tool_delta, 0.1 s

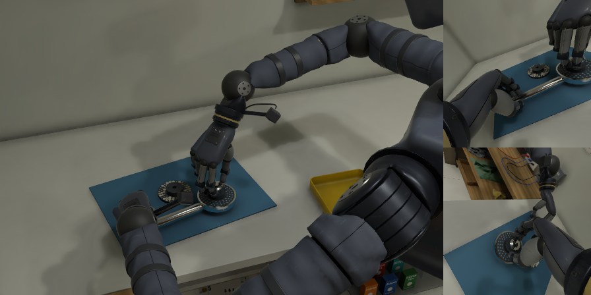R -7 864 1059, 0 100 1, -56 1 -83, 36, tips 14 21 124, 24 72 125, 6 72 125, -10 40 66, -21 39 59. L -146 900 972, 19 91 38, 46 26 -85, 12, tips 15 -32 124, 21 -58 125, 4 -60 124, -12 -60 121, -28 -56 109. Base. Camera 926, 0 58 81, 100 0 0

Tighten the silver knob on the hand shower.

R499500501500500452501t500499500m500500500r500500499l500500499 L499501502500500500488t501472488i500512495m501511495r500501500l500500500 B500500500
